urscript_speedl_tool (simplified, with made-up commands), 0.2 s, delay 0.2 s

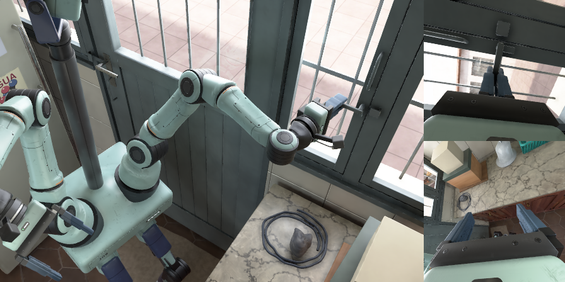R -293 759 376, 72 67 -21, -52 30 -80, 94. L 319 697 754, 73 0 68, 0 100 0, 10. Camera 1947, -1 75 67, 100 1 0

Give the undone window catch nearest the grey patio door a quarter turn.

right: speedl(in_tool([0.000, 0.000, 0.000, 0.00, 0.00, 0.00]), a=5)
right: rq_move(0)
left: speedl(in_tool([-0.002, 0.019, 0.015, 0.06, 0.02, -0.32]), a=5)
left: rq_move(255)
